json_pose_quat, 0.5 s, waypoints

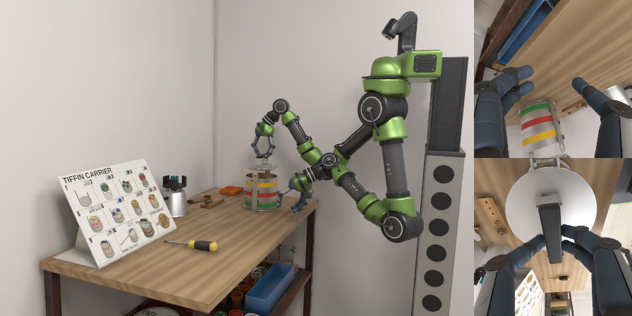R 619 -118 1067, -1 21 -98, -100 2 1, 16, tips 0 -17 145, 12 17 147, -12 17 146. L 419 130 910, 48 -12 -87, 70 65 30, 50, tips 0 34 145, 12 -34 147, -12 -33 146. Base. Camera -31 1650 1342, 40 -90 -15, -91 -40 2
{"right": {"position": [0.619, -0.118, 1.067], "rotation": [0.070, -0.696, 0.710, 0.076], "gripper": 0.016, "thumb": [0.000, -0.017, 0.145], "index": [0.012, 0.017, 0.147], "middle": [-0.012, 0.017, 0.146]}, "left": {"position": [0.419, 0.130, 0.910], "rotation": [0.251, 0.417, 0.872, 0.052], "gripper": 0.050, "thumb": [0.000, 0.034, 0.145], "index": [0.012, -0.034, 0.147], "middle": [-0.012, -0.033, 0.146]}, "base": [0.000, 0.000, 0.000]}

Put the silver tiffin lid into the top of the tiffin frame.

{"right": {"position": [0.618, -0.118, 1.029], "rotation": [0.068, -0.696, 0.710, 0.077], "gripper": 0.001, "thumb": [0.000, 0.000, 0.138], "index": [0.012, 0.002, 0.141], "middle": [-0.012, 0.003, 0.140]}, "left": {"position": [0.418, 0.130, 0.910], "rotation": [0.252, 0.417, 0.872, 0.052], "thumb": [0.000, 0.034, 0.146], "index": [0.012, -0.033, 0.147]}}
